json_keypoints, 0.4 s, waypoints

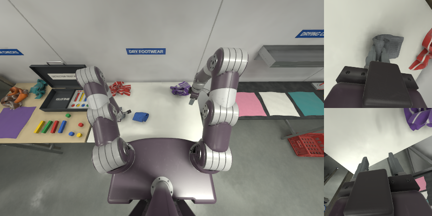R 470 -227 1013, 1 0 -100, 94 -35 1, 60. L 386 365 886, 30 35 -89, 92 15 37, 16. Base. Head 0 60. Camera 9 0 1690, 50 0 -87, 0 -100 0
{"right": {"points": [469.2, -226.6, 1133.1, 432.8, -212.9, 1012.7, 507.9, -240.6, 1013.4]}, "left": {"points": [349.4, 323.5, 992.7, 402.2, 367.7, 892.8, 369.0, 362.3, 879.4]}, "base": [0.0, 0.0, 0.000], "head": [0.000, 1.048]}

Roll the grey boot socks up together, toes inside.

{"right": {"points": [469.4, -226.5, 1133.0, 432.9, -212.7, 1012.7, 508.1, -240.5, 1013.4]}, "left": {"points": [343.1, 323.4, 997.8, 385.4, 365.6, 892.8, 358.7, 361.2, 884.1]}}
